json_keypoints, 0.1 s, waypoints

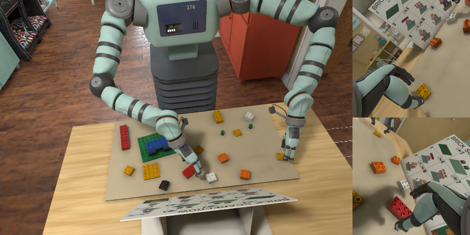R 535 -35 835, 0 0 -100, 82 57 0, 68, tips 12 -1 105, 17 79 105, 4 80 106. L 519 325 830, 0 -1 -100, -97 24 0, 40, tips 13 -13 104, 18 -65 105, 4 -65 105. Base. Camera 965 -72 1594, -67 0 -75, 9 99 -8
{"right": {"points": [535.2, -35.2, 954.9, 499.5, -60.2, 834.8, 571.3, -10.2, 835.0], "thumb": [12.2, -0.6, 104.8], "index": [17.4, 79.4, 105.4], "middle": [3.7, 79.8, 105.5]}, "left": {"points": [519.5, 325.7, 949.7, 490.1, 332.2, 829.7, 548.4, 317.8, 829.7], "thumb": [13.0, -12.7, 104.3], "index": [17.6, -65.3, 105.0], "middle": [3.7, -65.3, 105.1]}, "base": [0.0, 0.0, 0.000]}

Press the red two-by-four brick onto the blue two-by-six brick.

{"right": {"points": [534.7, -35.3, 950.9, 500.3, -59.7, 830.7, 570.6, -10.7, 831.1], "thumb": [12.7, 1.0, 104.8], "index": [17.4, 77.4, 105.4], "middle": [3.7, 77.9, 105.5]}, "left": {"points": [519.2, 325.9, 949.4, 489.4, 332.4, 829.5, 548.3, 318.1, 829.4], "thumb": [13.1, -11.4, 104.3], "index": [17.6, -65.1, 104.9], "middle": [3.8, -65.1, 105.0]}, "base": [0.7, -0.4, 0.000]}
